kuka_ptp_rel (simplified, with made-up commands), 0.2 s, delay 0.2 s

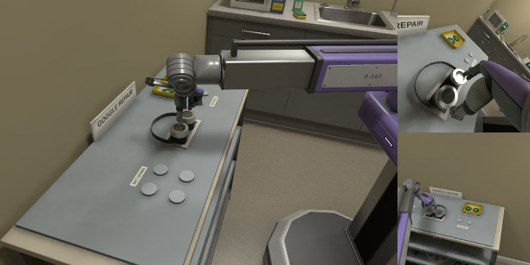R joints -6 89 201 -35 -100 105, 721 -34 948, 0 0 -100, -19 -98 0, 80, tips 14 0 122, 24 95 122, 6 95 123, -8 31 78, -18 32 70. Torso joints 663. Base. Camera 686 752 1467, -2 -80 -60, -100 -2 5

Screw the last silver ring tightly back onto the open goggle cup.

PTP_REL {A1 2.96, A2 0.82, A3 -46.3, A4 5.41, A5 12.97, A6 -21.35}
GRIP(80.3)
